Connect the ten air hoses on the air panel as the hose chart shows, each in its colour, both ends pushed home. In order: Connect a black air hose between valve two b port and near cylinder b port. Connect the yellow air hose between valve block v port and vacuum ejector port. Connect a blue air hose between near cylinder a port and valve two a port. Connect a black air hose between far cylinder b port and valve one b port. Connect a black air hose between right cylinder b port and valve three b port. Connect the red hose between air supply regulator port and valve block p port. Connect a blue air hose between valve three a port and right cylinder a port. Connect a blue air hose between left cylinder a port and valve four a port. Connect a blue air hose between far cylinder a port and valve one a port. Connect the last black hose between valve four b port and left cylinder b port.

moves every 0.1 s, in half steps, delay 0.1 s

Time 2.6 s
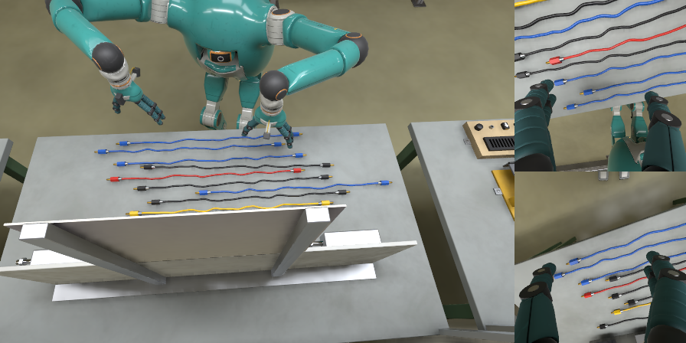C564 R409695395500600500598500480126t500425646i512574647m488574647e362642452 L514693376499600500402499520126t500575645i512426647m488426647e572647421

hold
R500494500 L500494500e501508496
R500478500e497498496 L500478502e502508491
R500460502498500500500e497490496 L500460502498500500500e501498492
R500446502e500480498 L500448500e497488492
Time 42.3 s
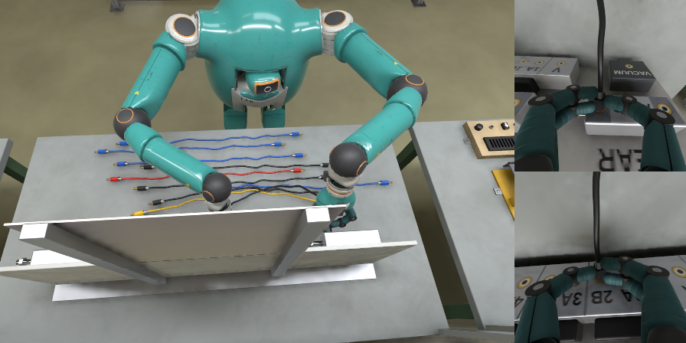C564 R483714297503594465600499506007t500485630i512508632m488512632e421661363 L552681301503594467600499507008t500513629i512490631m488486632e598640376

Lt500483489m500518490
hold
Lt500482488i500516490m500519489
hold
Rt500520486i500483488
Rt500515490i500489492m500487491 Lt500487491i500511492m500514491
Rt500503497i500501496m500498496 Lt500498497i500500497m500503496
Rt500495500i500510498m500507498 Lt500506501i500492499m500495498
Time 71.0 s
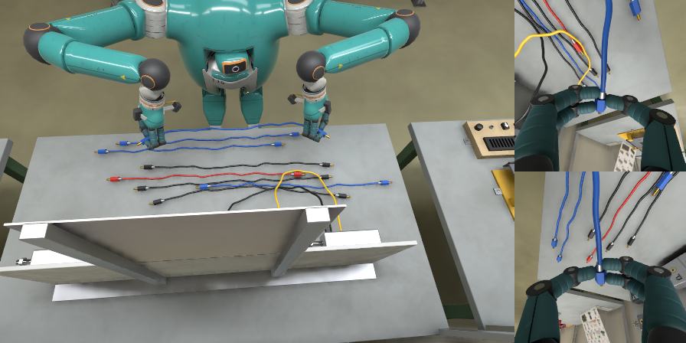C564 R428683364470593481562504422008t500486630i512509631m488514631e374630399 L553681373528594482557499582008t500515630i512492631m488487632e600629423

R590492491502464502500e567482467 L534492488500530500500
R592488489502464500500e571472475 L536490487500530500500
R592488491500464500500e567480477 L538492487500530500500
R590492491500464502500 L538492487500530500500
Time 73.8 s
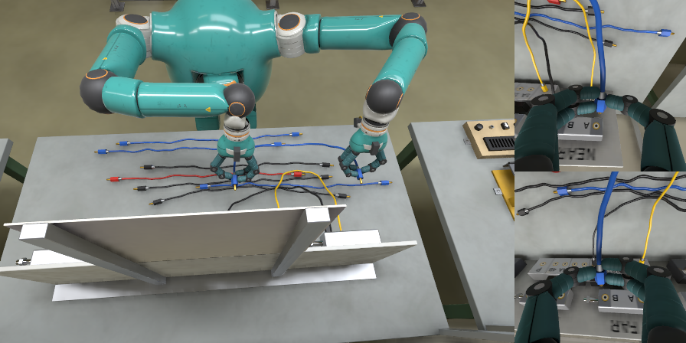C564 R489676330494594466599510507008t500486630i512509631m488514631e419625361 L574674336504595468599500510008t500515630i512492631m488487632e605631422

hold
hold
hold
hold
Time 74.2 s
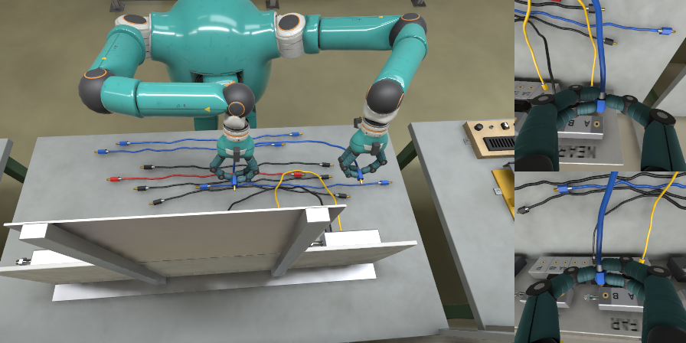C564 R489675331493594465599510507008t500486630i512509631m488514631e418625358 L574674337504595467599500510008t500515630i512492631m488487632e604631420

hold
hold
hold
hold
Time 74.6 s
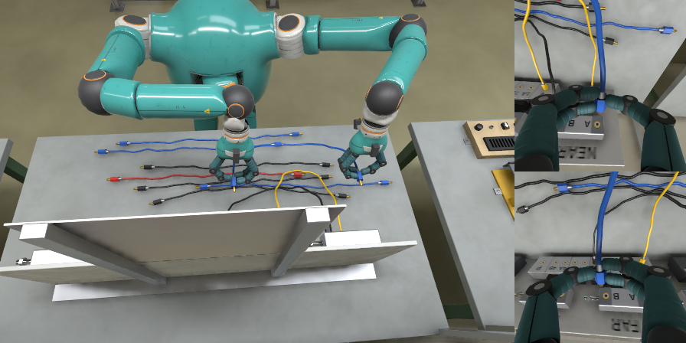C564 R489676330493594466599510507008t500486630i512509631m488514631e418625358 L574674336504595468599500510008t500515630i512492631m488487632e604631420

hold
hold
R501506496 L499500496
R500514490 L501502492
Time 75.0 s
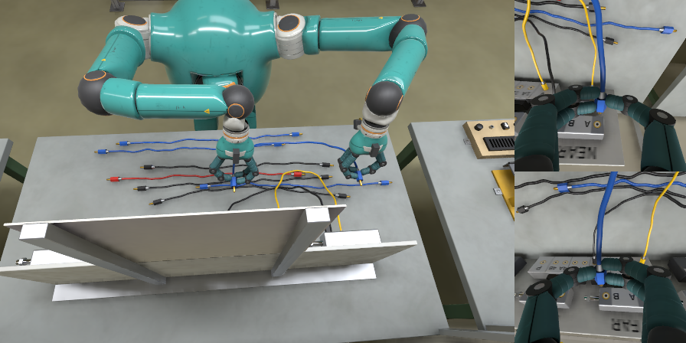C564 R489676330493594466599510507008t500486630i512509631m488514631e418625358 L574674336504595468599500510008t500515630i512492631m488487632e604631420

R502526477 L500508480
R504536467 L500514467
R506552456 L502518455
R505564448 L503518449
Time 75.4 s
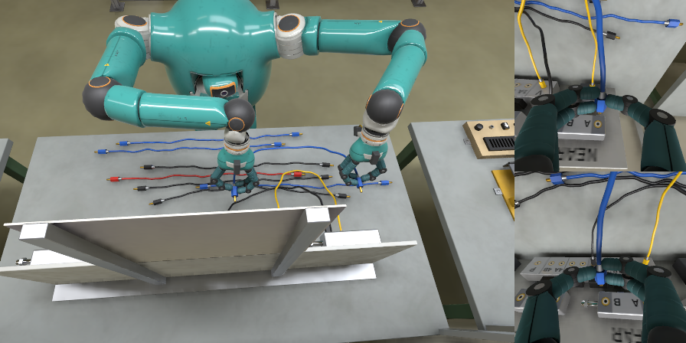C564 R490682324493594466599510507008t500486630i512509631m488514631e419629357 L574676330503595468599500510008t500515630i512492631m488487632e603632416

R503578451 L502516455
R504584457t500515490i500488493m500485492 L501514463
R501584463t500517488i500486492m500484491e513544494 L502512467
R500580467t500519487i500485491m500482490e511540496 L502510467
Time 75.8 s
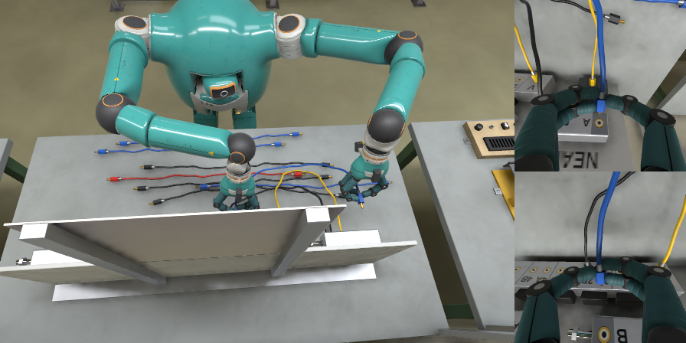C564 R491700314493594466599510507008t500486630i512509631m488514632e422639355 L574679321503595468599500510008t500515630i512492631m488487632e601634408

R498566470t500520486i500484490m500481489 L502508469
R498556476 L501510471
R499532482t500519487i500486491m500482490 L502506479
R500518490t500516490i500488493m500485492 L500504488
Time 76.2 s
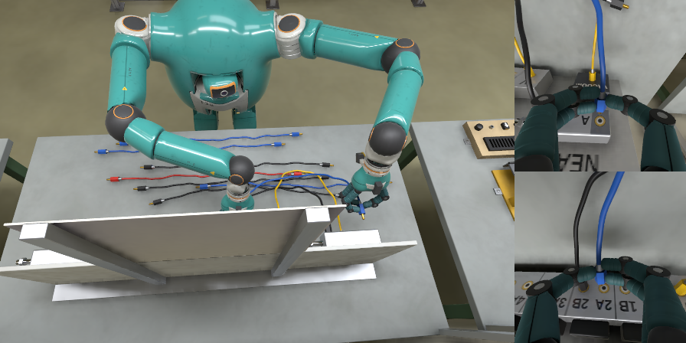C564 R490713308493594466599510508008t500486630i512509631m488514632e424647354 L575681314503595468600500510008t500515630i512492631m488487632e598636403

R499508496t500515490i500489493 L501500494
R500504498
L500500498
R500500500500502500500
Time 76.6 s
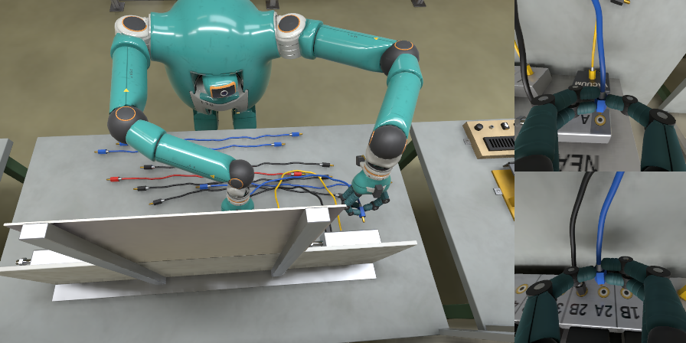C564 R490715307494594466599510508008t500486630i512509631m488514632e425649354 L575682313504595468599500510008t500515630i512492631m488487632e597636401

hold
hold
hold
R504494491504500501500 L504496489504500501500
R509488482506502501500 L506492477506500501500
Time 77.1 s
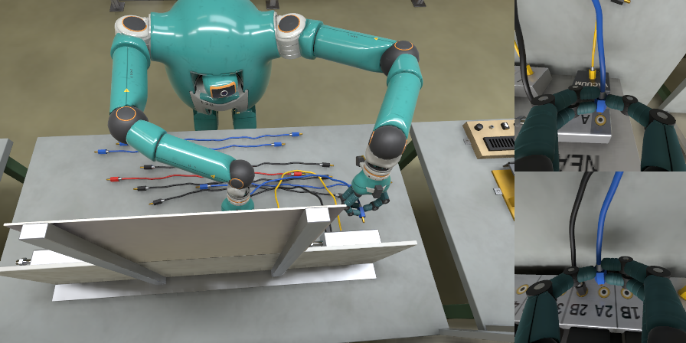C564 R490715307493594466599510507008t500486630i512509631m488514632e425649354 L575682313504595468599500510008t500515630i512492631m488487632e597636401

R507492480 L503494475
R503500483 L503500481502500500500
R501506484 L503504483
R499508484500500500500 L503508483
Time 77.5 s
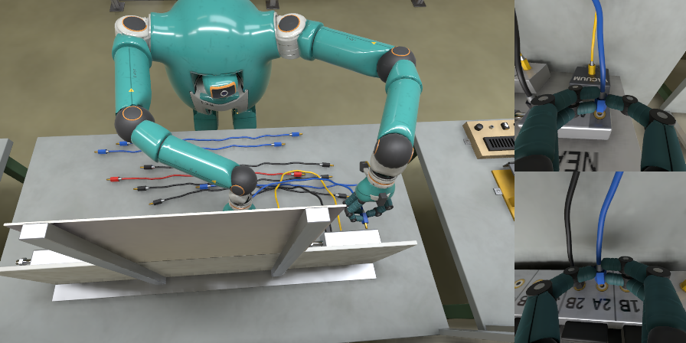C564 R491713303493595469599510506008t500486630i512509631m488514632e429650355 L576681308503596471599500510008t500515630i512492631m488487632e594637396

R499506484 L501506486
R500500488 L500502488
R500500490t500516489i500488492 L502500487t500483488i500513491m500516491
R500500488t500518487i500486491m500483490 L502500487t500481487i500515490m500517490
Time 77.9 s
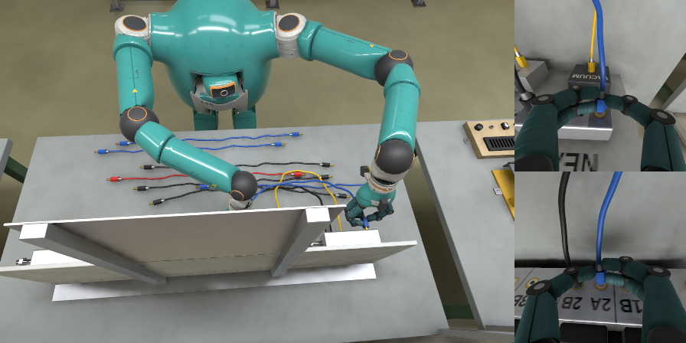C564 R492714301493595469599510506008t500486630i512509631m488514632e431651355 L576682306503596471599500510008t500515630i512492631m488487632e592637393

Rt500519486i500485490m500482489 Lt500480486i500516490m500519489
Rt500520486i500484490m500481489
hold
Rt500520485 Li500516489
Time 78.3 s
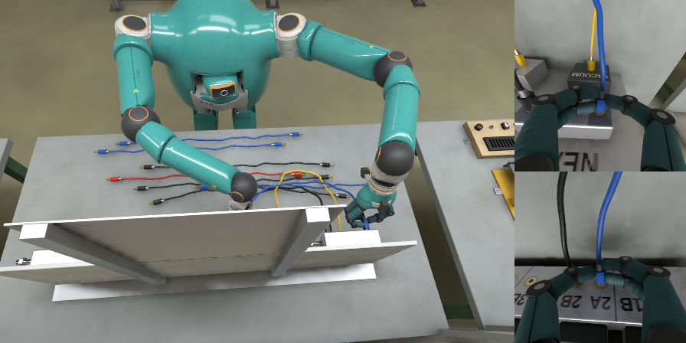C564 R492714300493595469599510506008t500486630i512509631m488514632e432651355 L576682305503596471599500510008t500515630i512492631m488487632e592638393

hold
R500500490 L500500490
R499500484 L501500484
R500500480 L500500478
R500500476 L501500473
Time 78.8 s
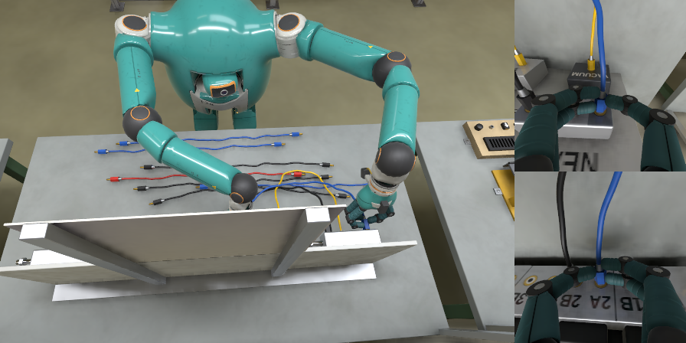C564 R492714299493595469599510506008t500486630i512509631m488514632e433651356 L576682304503596471599500510008t500515630i512492631m488487632e591638392

R501500471 L501500471
R500500469 L500502469
R499502474
hold
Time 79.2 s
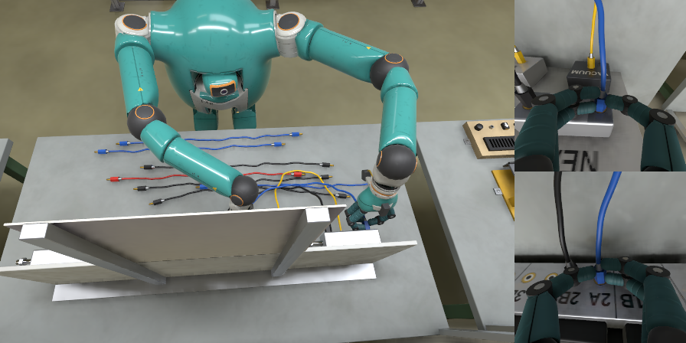C564 R492714298492595469599510506008t500486630i512508631m488513632e435652356 L576681303503596472599499510008t500515630i512492631m488487632e589638390

hold
R498502490 L500502490
R498502502 L498502502e514492520
R499502504e487490496 L499502504e508490513
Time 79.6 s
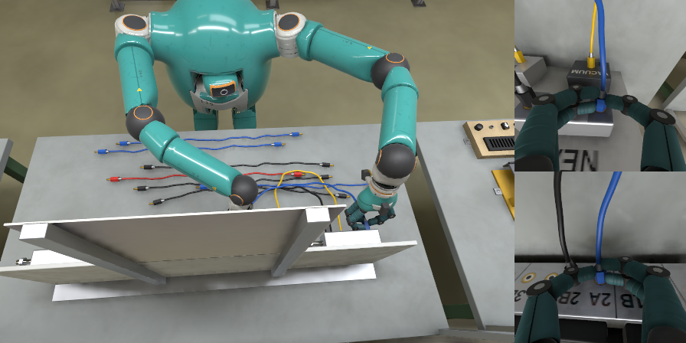C564 R492714298492595469599510506008t500486630i512509631m488514632e434652356 L576681303503596471599500510008t500515630i512492631m488487632e590638391

hold
hold
hold
Rm500481488
Rt500515489i500490493m500486491 Lt500485490i500510493m500513492
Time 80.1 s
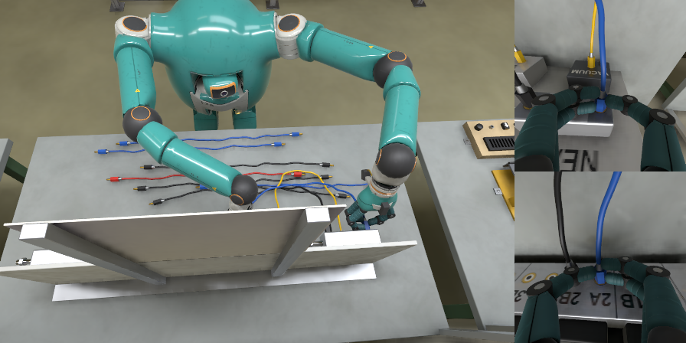C564 R492714298492595468599510506008t500486630i512509631m488514632e433651355 L576681303503596471599500510008t500515630i512492631m488487632e591637392

Rt500503497i500502498m500497496 Lt500496496i500498497m500502496
Rt500494500i500510500m500505498 Lt500505500i500489499m500494499
Rt500492500i500511499m500506498 Lt500506500i500488499m500493499
Rt500492501i500509500m500506499 Lt500507501i500490501m500493501
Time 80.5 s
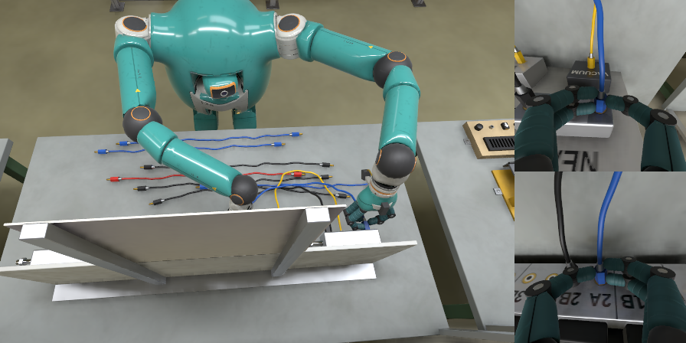C564 R492714298492595469599510506013t500484629i512514630m488515630e433651356 L576682304503596471599500510013t500517629i512486630m488485630e591637392

Rt500494500i500504500m500503500 Lt500504500i500496501
Rt500496500 Lt500501499m500499500
Lt500499500
Lt500499500
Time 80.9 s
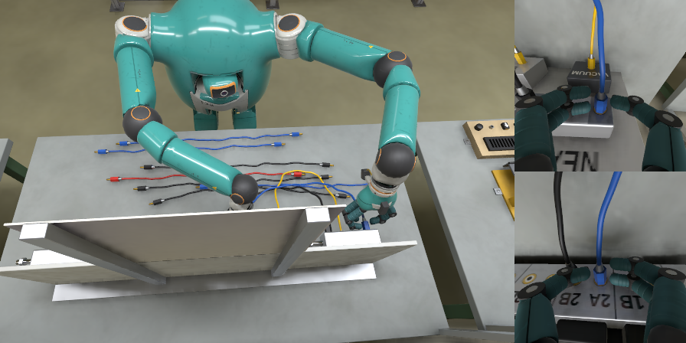C564 R492714298492595469599510506024t500478629i512520630m488520630e433651356 L576682304503596471599500510024t500521629i512480631m488480630e591637392

R498502498i500499500
hold
Rt500499501
R498500498t500497501i500502500m500502500 Lt500502500i500498500m500498500
R498494500 L498490502
R501484504t500497501 L499478506
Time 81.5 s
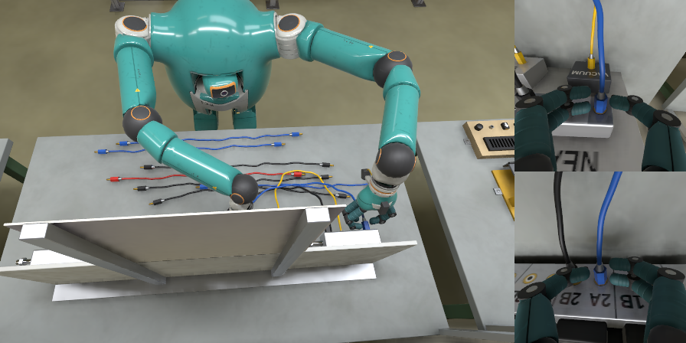C564 R492714298492595469599510506025t500478629i512520630m488520630e433650356 L576682304503596471599500510024t500521629i512480631m488480630e591637392

R504464511t500499501 L499460514
R502450522500502500500t500501500 L500448522500496500500
R487450537500512500500t500502499 L506450542500484500500
R470458548500524498500 L511464557500470500500
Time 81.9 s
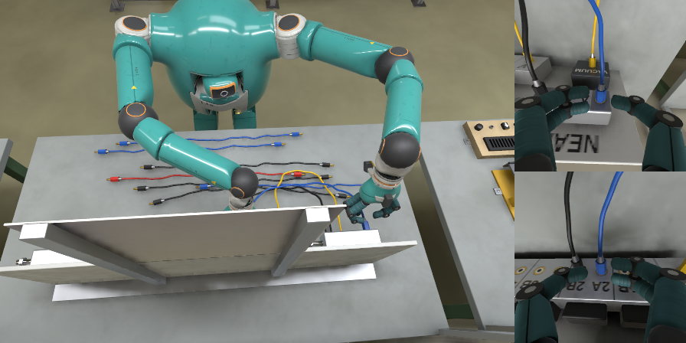C564 R492707301492595468599510505029t500475630i512521630m488522630e431646355 L576674307504596471599500511027t500523629i512478631m488479630e592634394

R457472551500532498500t500501500 L513482559500464498500
R450486550500536498500 L515500556500462498500
R445498543500536498500e449484497 L519516549500462500500
R442504537500536498500 L524524542500462500500
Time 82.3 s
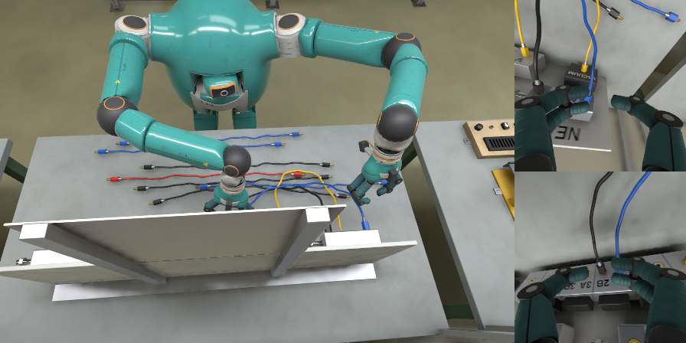C564 R483700311487594469598508483027t500477629i512521630m488522630e420641354 L579669319512595472593499536027t500523629i512478631m488479630e597631403

R437508534498536498500 L527534536500462500500
R436510530498536498500 L528540531500464498500e513502526
R434514527500536500500 L528546529500464498500e510500523
R431518523500536498500 L529550527498462500500
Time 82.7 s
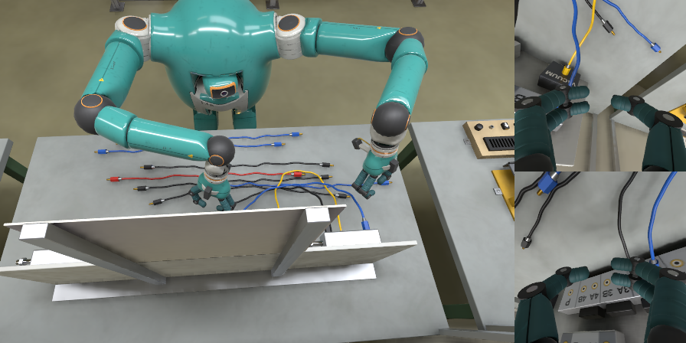C564 R470702319480594471590506458027t500477630i512521630m488522630e409640354 L585676328520595476580499560027t500523629i512478631m488479630e601632410

R429520521500534498500 L527554525500462500500
R429520521500534498500 L524554522500462498500
R431518521498536498500 L520554521500462498500
R431518521498536500500 L520558521500462500500
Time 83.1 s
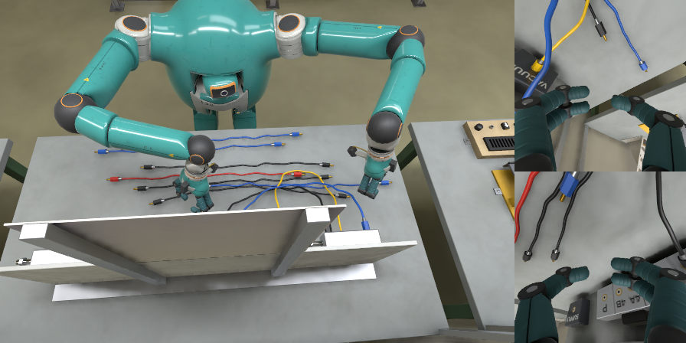C564 R454706324475594476576504435027t500477630i512521630m488522630e396641356 L591687333527595482559499581027t500523629i512478631m488479630e603634413

R431518521500536500500e452502513 L518558519498464500500
R431520521500536498500e446498518 L516560519498464498500
R435520520498534498500 L512560518500462498500
R440518519498532498500 L509556517500464500500
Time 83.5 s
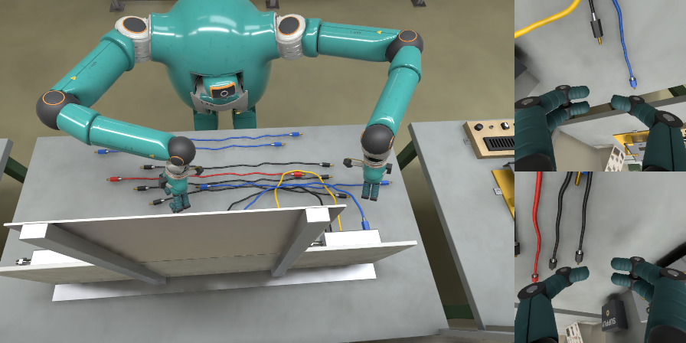C564 R439710329470594482556502417027t500477630i512521630m488522630e385642359 L595700338532594489534500594027t500523629i512478631m488479630e603637413

R450522515500528498500 L508552513500470500500
R463518511500522500500 L508542511498474500500
R477512506500516500500 L505530507500482500500
R489508504500510500500 L503516504500490500500
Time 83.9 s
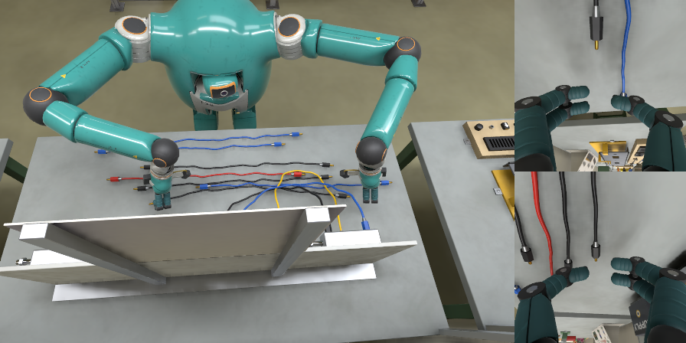C564 R428714333468594488537500407027t500477630i512521630m488522630e376644362 L597711341534594497510500599027t500523629i512478631m488479630e603641411

R496504501 L500506502
L500502502
hold
R500500500
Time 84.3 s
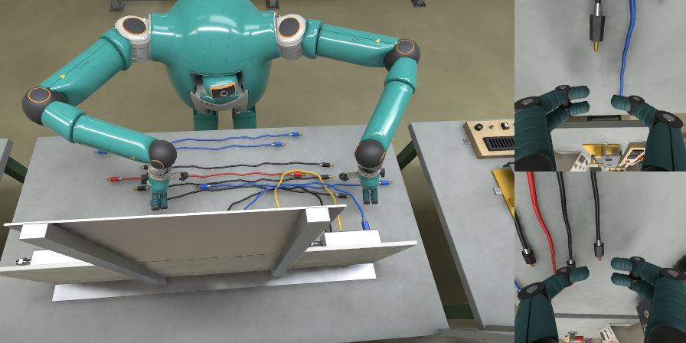C564 R426715333468594489533500406027t500477630i512521630m488522630e375644363 L597713342534594498506500600027t500523629i512478631m488479630e603642410

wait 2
R500508500
R500518500
R500532502500502500500
R500544502500504500500
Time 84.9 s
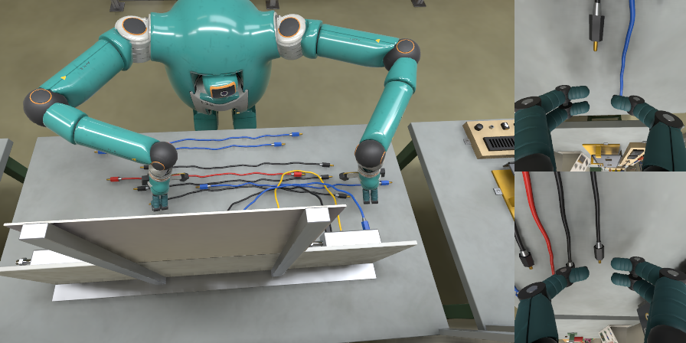C564 R426717333467594489533500406027t500477630i512521630m488522630e376645363 L597713342534594498506500600027t500523629i512478631m488479630e603642410

R500548500
R500544500
R500532500
R500520500
